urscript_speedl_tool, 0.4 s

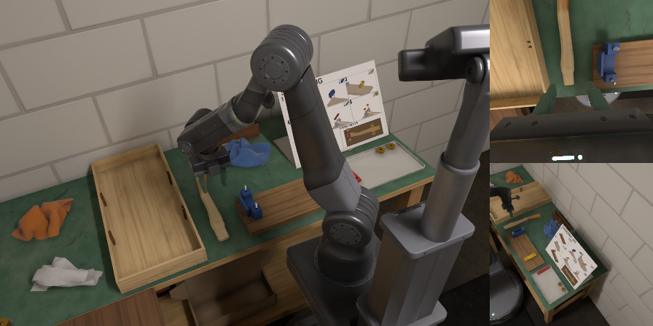R -157 868 890, 0 100 0, 93 -1 38, 52. Base. Camera 1050, -5 66 75, 100 7 0

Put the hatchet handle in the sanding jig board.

speedl(in_tool([0.000, -0.016, -0.002, 0.00, 0.00, 0.00]), a=5)
rq_move(135)
set_base([0.000, 0.000, 0.000])
